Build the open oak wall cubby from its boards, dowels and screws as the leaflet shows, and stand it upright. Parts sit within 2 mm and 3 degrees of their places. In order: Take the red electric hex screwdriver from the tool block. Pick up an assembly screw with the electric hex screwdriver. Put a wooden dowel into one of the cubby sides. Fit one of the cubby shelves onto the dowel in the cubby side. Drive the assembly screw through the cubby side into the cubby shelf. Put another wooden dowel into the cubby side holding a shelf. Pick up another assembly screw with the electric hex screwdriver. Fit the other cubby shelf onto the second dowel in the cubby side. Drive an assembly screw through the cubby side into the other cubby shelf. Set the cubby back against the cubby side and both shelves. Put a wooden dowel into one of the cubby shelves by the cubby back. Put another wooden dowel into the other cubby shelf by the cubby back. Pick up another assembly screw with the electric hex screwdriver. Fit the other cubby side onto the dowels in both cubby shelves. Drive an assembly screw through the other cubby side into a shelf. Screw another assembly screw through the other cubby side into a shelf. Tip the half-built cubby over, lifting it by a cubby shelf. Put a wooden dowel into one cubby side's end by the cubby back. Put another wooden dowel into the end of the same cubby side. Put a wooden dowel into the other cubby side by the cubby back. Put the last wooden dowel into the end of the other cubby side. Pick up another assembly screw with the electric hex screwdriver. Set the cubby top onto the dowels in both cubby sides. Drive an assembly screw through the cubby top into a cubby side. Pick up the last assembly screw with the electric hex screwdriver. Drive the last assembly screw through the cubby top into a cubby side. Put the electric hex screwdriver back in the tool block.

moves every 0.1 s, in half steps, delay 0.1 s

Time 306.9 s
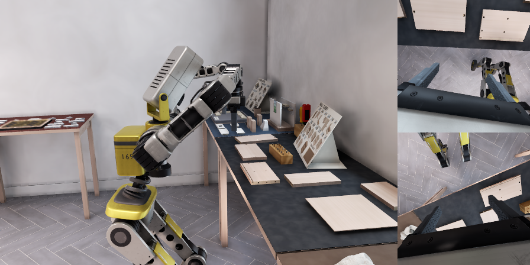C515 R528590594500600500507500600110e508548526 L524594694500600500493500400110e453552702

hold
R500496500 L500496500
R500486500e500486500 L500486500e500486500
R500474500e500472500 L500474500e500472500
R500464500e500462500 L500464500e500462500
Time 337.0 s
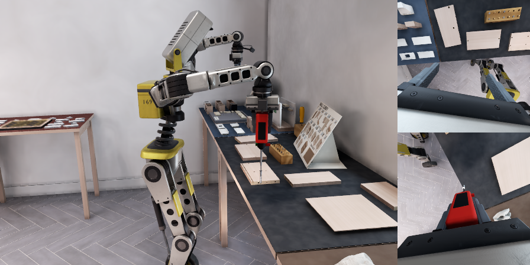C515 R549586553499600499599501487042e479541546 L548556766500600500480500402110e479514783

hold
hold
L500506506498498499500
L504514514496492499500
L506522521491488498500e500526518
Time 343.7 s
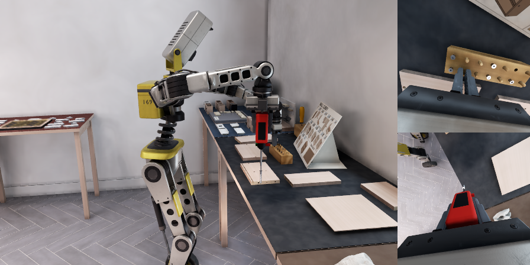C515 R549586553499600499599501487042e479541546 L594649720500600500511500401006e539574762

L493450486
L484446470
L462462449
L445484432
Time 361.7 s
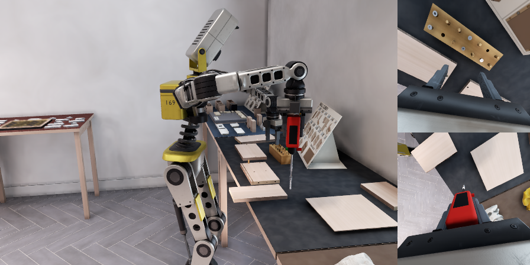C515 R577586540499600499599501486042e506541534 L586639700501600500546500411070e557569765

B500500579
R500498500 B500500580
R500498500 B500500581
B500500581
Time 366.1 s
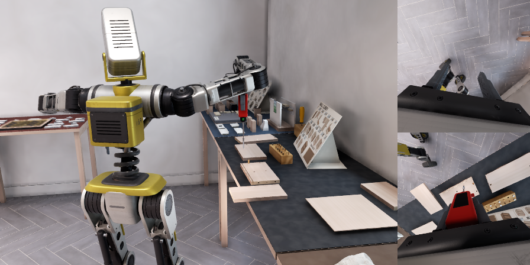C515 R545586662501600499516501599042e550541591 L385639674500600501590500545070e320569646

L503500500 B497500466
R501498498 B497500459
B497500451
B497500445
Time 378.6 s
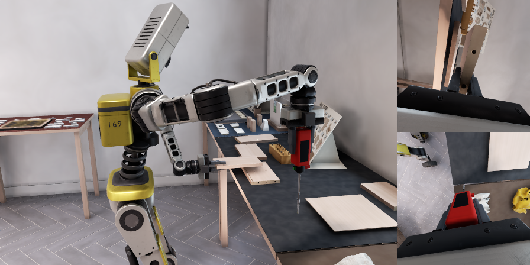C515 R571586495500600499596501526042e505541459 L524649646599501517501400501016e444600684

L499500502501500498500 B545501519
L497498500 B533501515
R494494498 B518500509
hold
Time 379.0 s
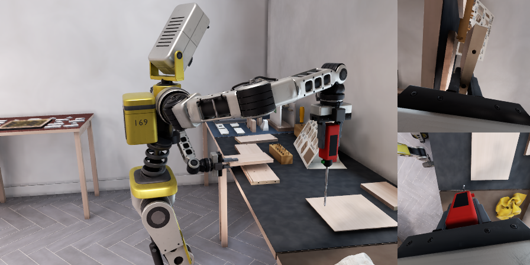C515 R593586506499600499595501532042e531541468 L538649655598501522501400500016e457600689

hold
hold
hold
hold
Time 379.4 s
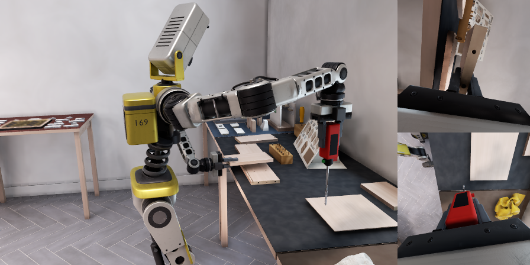C515 R593585506500600499595501532042e533541468 L537649655598500522500400500016e457600689

hold
L500498500
R500498500
hold
hold
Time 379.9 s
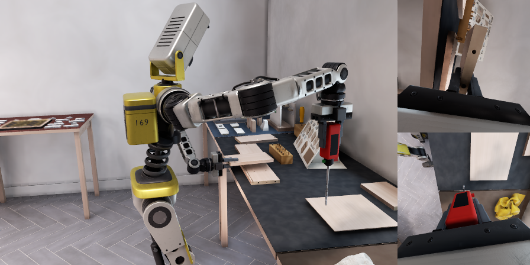C515 R593586506500600499595501532042e533541469 L538649655598501522500400500016e458600689

L500484500
L500466500
L500446500
L500428500
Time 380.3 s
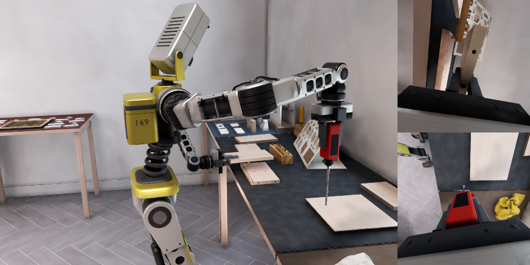C515 R593586506500600499595501532042e533541469 L538644655597501522501400500016e457598690

L499414502
L500408500
L500406500
L500406500
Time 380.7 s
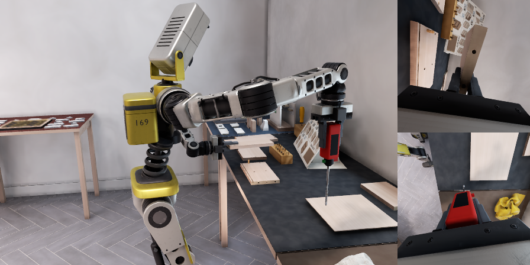C515 R593586506500600499595501532042e533541469 L538625655597501522501400500016e453589695

L500412500
L500422500
L500440500
L500460500
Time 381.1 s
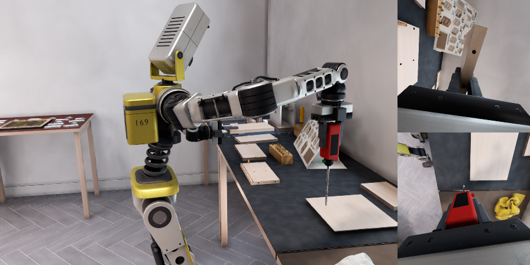C515 R593586506500600499595501532042e533541469 L538607655597501522501400500016e449580699

L500480500
hold
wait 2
L498498499
L501498498501502498500
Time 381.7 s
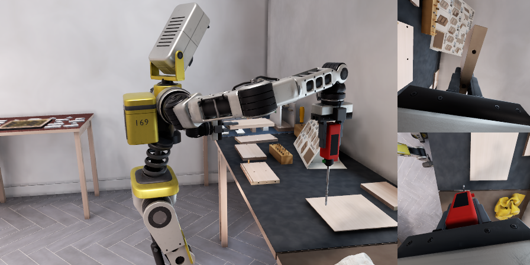C515 R593586506500600499595501532042e533541469 L538604655597501522500400500016e448577700

L505500494500504500500e509494502
L511502491500506500500
L517502486502510501500
L520504483500512503500
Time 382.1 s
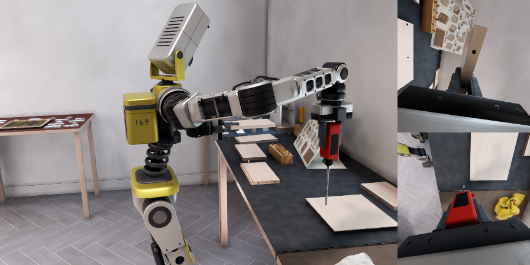C515 R593586506500600499595501532042e533541469 L539604653598501519501400501016e450576700

L523504480499514504500
L528506474500518506500
L530506471502520507500e519494503
L532506469501522508500
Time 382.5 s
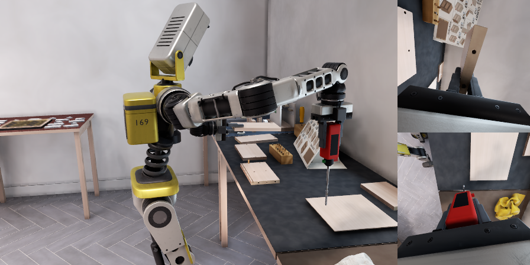C515 R593586506500600499595501532042e533541469 L544606649599506508506400501016e451576700

L533508468501522508500
L533510465501524508500
L534508463502528510500e527488502
L533508462504530511500e530484502
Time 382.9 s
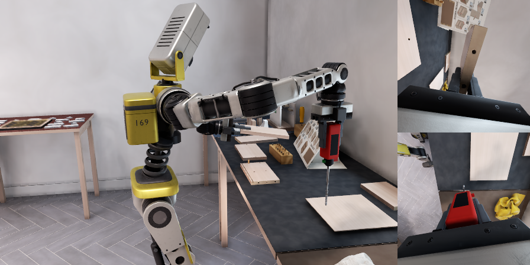C515 R593586506500600499595501532042e533542469 L552608641598515490515401499016e456576700

L531508464505528512500e534484500
L527510468505526512500
L525508474505526512500
L521506476504524511500e533476499
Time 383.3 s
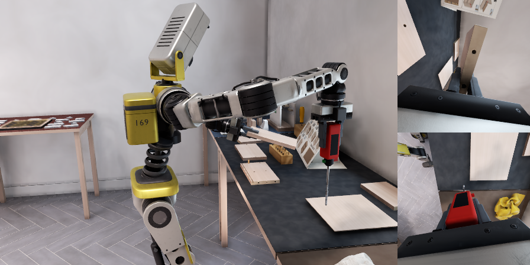C515 R593586506500600499595501532042e533541469 L559611633591526469524403491016e463572700

L518504479505522510500e537470497
L516502482506520508500e534468497
L513502485505518507500e532466496
L512502486506518505500e534462495
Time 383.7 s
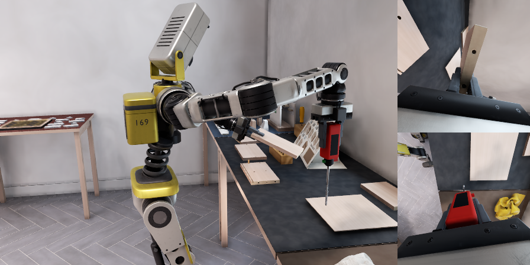C515 R593586506499600499595501532042e533542469 L563612628581536454531407483016e471565700

Re502500501 L513502488506520508500e540454490
L517504486511526512500e550444482
L522502487514532515500
L518502492517534514500
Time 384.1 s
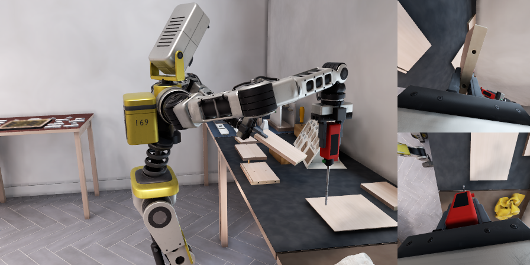C515 R593586506500600499595501532042e533541469 L567614625569545444535411471016e480554697

L514502496516532512500e534484482
L511500502516528512500e521514491
L511500509519528511500e519524493
L511496515521530510500e527514487
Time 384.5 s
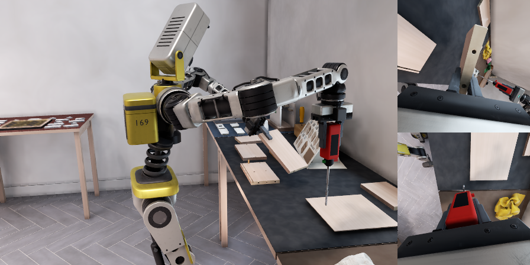C515 R593586506500600499595501532042e533542469 L570615624547561436536421451016e489549693

L510492519522532511500e531504482
L511486528525532511500e535494478
L509476539529534509500
L507464551533534507500
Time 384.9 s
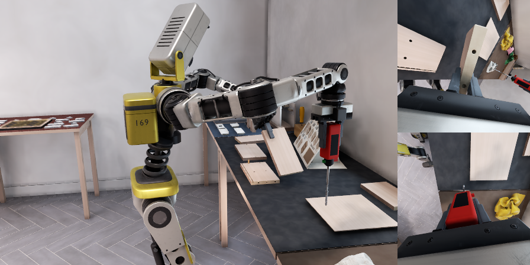C515 R593586506500600499595501532042e533542469 L573614629524576440528435429016e496550689

L502450565537534506500e529454469
L499430581539532504500e516440472
L491408590537524503500e504430477
L482398588536516502500e485434487
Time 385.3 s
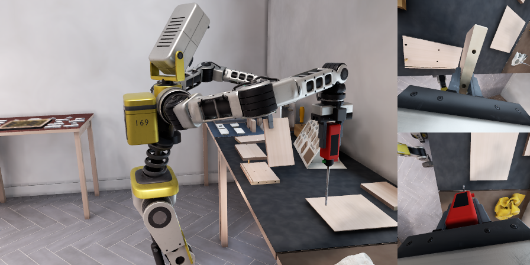C515 R593586506499600499595501532042e533542469 L574603643505591460511460409016e501540682

L475396578530508499500e474438493
L470400569524504500500e471446496
L466404558518500500500e470452498
L464412548516498500500e470458498
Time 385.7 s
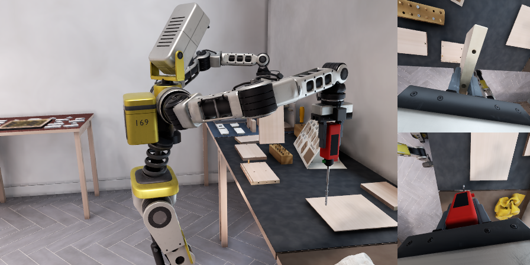C515 R593586506499600499595501532042e533542469 L569580660501598482503482402016e496527680

L463418540514496499500e470462498
L464426532511494499500e470466498
L467434527508494499500e476472498
L469444524508496499500e479476497
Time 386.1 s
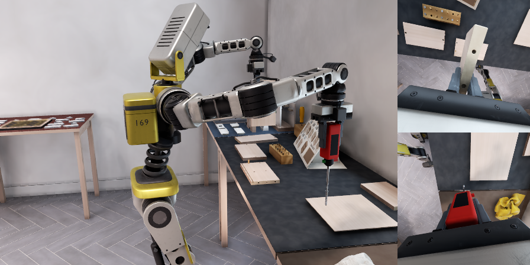C515 R593586506499600499595501532042e533542469 L561562670501600493506493400016e489518680

L472452518507496498500e480478496
L477460512506496500500e484484497
L482468508503496500500e491488498
L488478505
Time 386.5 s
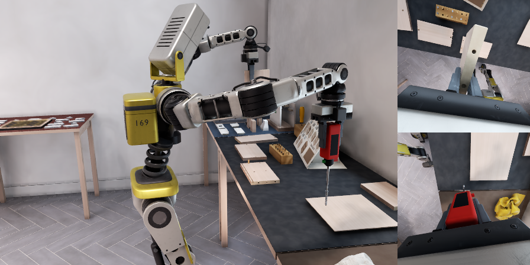C515 R593586506500600499595501532042e533542469 L555552674501600499510499400016e484514679

L492488503501498498500
hold
hold
L500498500500502500500
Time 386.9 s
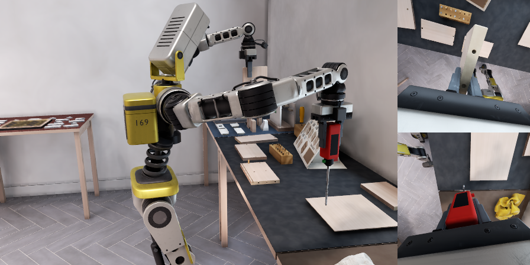C515 R593586506500600499595501532042e533542469 L553549675502600500511499401016e483513679

hold
L500498500502500501500
L498512499
L498530499500500500500
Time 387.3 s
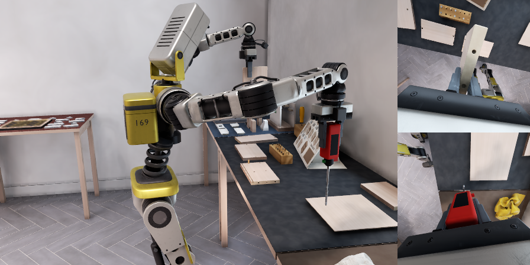C515 R593586506500600499595501532042e533542469 L553549675501600500511500401016e483513679

L499554502
L499574502
L498586499e497540531
L498592499500502500500e504554535
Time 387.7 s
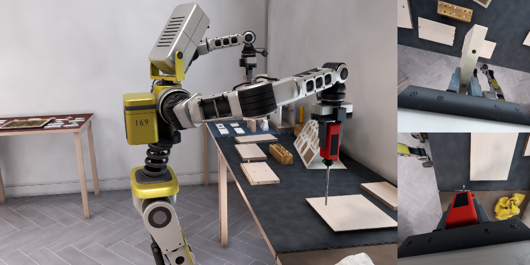C515 R593586506500600499595501532042e533542469 L553561675500600500511500401016e482517683

L499596502
L499596502
L497594500e506548521
L497594500
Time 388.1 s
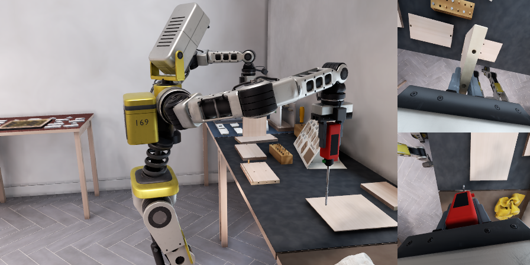C515 R593586506500600499595501532042e533542469 L553582675500600500510500400016e482528690

L497590500500500500500
L497582500
L498562499
L500542500500500500500
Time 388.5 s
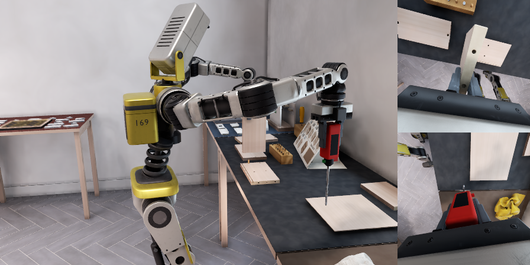C515 R593586506500600499595501532042e533542469 L553603675500600500510500400016e483537693

L500520500
hold
hold
hold
hold
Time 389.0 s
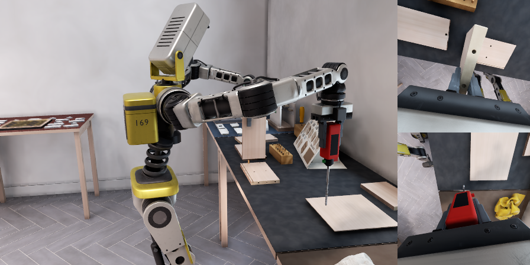C515 R593586506500600499595501532042e533542469 L553609675500600500510500400016e484539693

L501506498
L503514500500498497500
L503518500
L500516500
L498510499
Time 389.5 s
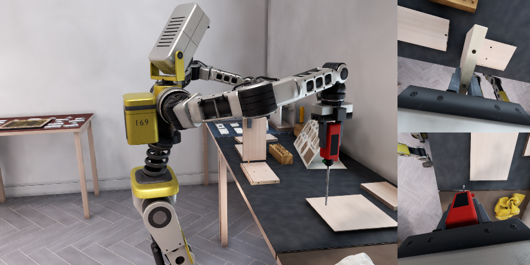C515 R593586506500600499595501532042e533542469 L553612675500600500511500401016e485541693

hold
hold
hold
L499516502
L499528502
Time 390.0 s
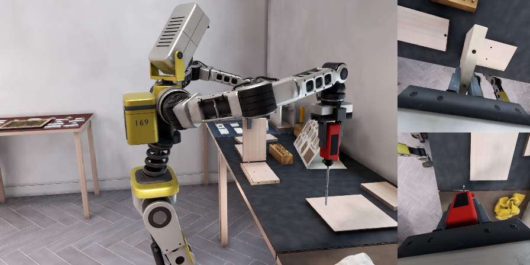C515 R593586506500600499595501532042e533542469 L553612674501600500511500401016e485541693

L499534502
L499538502
L499534502
hold
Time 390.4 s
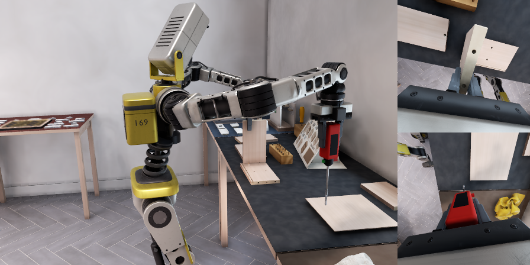C515 R593585506500600499595501532042e533542469 L553614674500600500511500401016e486542693

L497530500
hold
hold
L499536502
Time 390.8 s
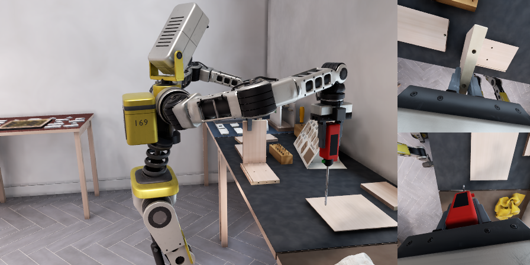C515 R593586506500600499595501532042e533542469 L553614674500600501511501401016e486542693

L499542502
L499542502
hold
hold
L496544502
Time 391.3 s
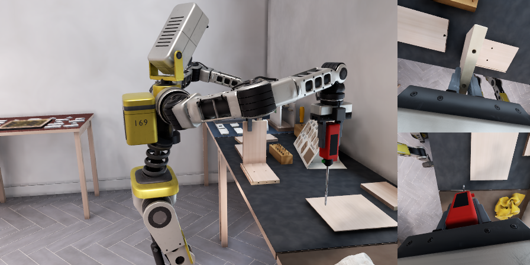C515 R593585506500600499595500532042e533542469 L553615674501600501511501401016e486542693

L496546502
L496546502
hold
hold
L497504500
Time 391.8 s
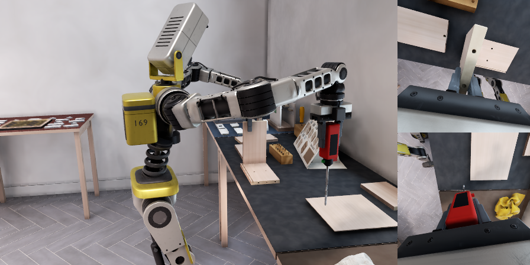C515 R593585505500600499595500532042e533542469 L553615674502600501511501401016e486543693

L500466503499504502500
L507448504500514500500e498478496
L516450503500526497500
L518470507497532497500
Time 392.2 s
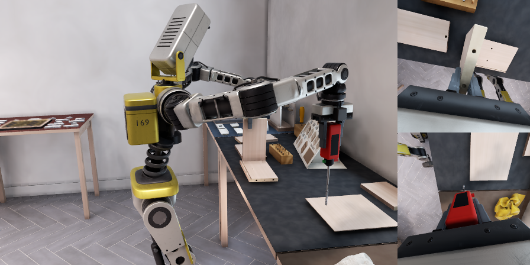C515 R593586506499600499595501532042e533542469 L554610675500600501506501400016e485541693

L519484509497534497500
L522490505497534497500
L520492501497534497500
L520494499498534499500
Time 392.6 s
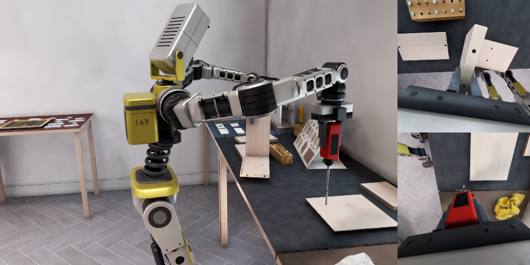C515 R593585506500600499595501532042e533541469 L558607677501600501480501402016e488540692

L521496500498534499500
L521498497497534500500e520500489
L520496496497534500500e519496487
L521494491496534499500
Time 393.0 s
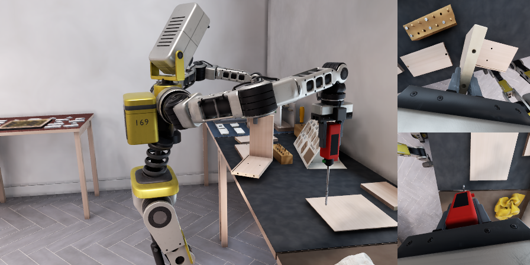C515 R593586506500600499595501532042e533541469 L563607677501600500455501411016e492541689

L520496489496534499500
L519496487497534500500
L517496486500534500500
L519496484498534499500
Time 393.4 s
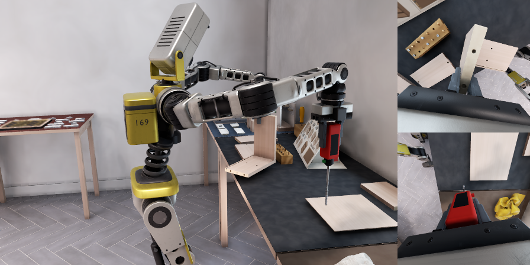C515 R593586506499600499595501532042e533542469 L568606675501600499433500426016e496542687

L517496483497534500500
L516496482496534502500
L515496479496534502500
L515496476497534500500
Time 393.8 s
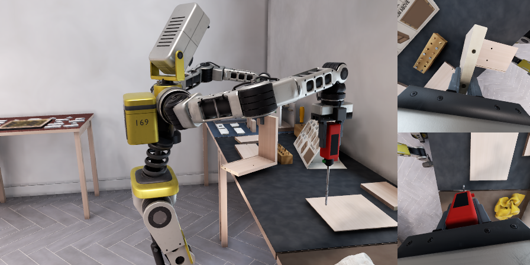C515 R593586506500600499595501532042e533542469 L572606671501600499415501447016e500543684

L515496476499534502500e521500481
L514496475499534502500e523496480
L512496474499534502500
L511496475499534502500
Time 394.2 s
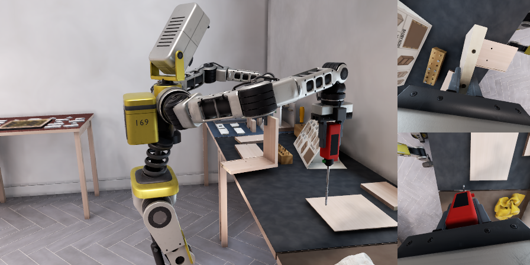C515 R593586506500600499595501532042e533542469 L576607666501600499404501472016e505543680

L509496474499534502500
L508496472497534503500
L508496472497534503500
L506494471499534502500
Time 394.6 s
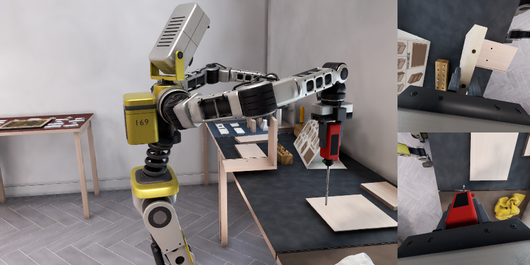C515 R593586506500600499595501532042e533542469 L578607660501600499400501498016e508544677

L505494473499534502500
L504496471500534503500e516498482
L504496471500534503500e517496480
L502496470499534502500e513498485
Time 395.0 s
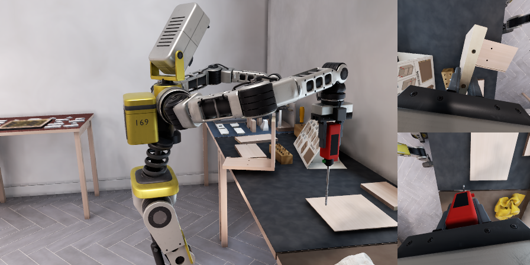C515 R593586506500600499595501532042e533542469 L580607654501600499403501525016e511545674

L499496473497534503500e512500486
L498496475500534503500
L497496476500534503500
L497496476500534503500
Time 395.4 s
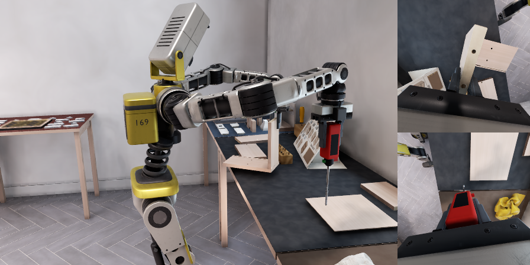C515 R593586506500600499595501532042e533541469 L581607648500600498413501550016e513544672

L494496476500534503500
L493494478500534503500
L491494479500534503500
L492496482502534501500e504492493
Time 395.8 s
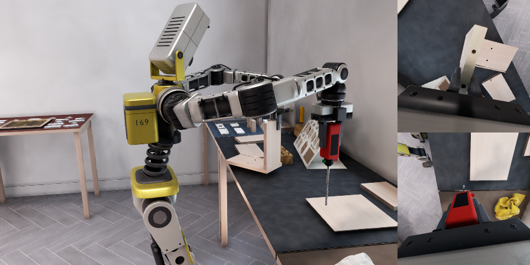C515 R593586506499600499595501532042e533542469 L580607643500600498430501571016e513545671

L490496484502534501500
L489494485502534504500
L489496485502534504500
L488500487502534501500
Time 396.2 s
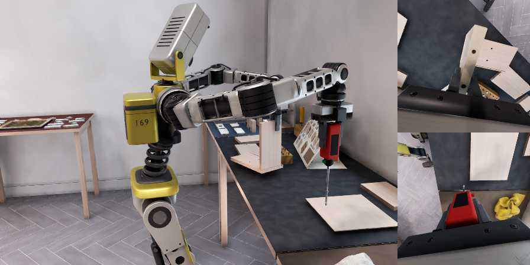C515 R593586506499600499595501532042e533542469 L578606639499600498451501587016e514545670

L485500490502534501500
L485502493500534503500
L485508493503532503500
L488522495503524503500e501504498
